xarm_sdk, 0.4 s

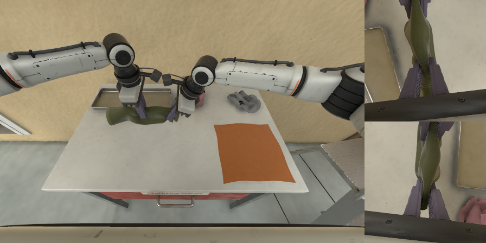R 519 50 896, 17 43 -89, 99 -4 17, 13. L 517 154 913, 10 0 -99, -99 0 -10, 17. Base. Head 0 52. Camera 145 0 1332, 62 0 -79, 0 -100 0
right.set_servo_cartesian([518.6, 50.5, 895.5, 169.4, -25.3, 92.0])
right.set_gripper_position(84)
left.set_servo_cartesian([516.6, 154.5, 913.1, -174.1, -0.1, -90.2])
left.set_gripper_position(112)
base.move(0.0, 0.0, 0.0)
head.move(0.1, 51.9)

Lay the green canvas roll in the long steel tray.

right.set_servo_cartesian([544.3, 81.6, 896.7, 165.5, -27.5, 92.9])
right.set_gripper_position(42)
left.set_servo_cartesian([542.4, 187.1, 915.7, -172.6, -0.2, -89.9])
left.set_gripper_position(68)
base.move(-0.2, 0.0, 0.0)
head.move(0.1, 52.1)
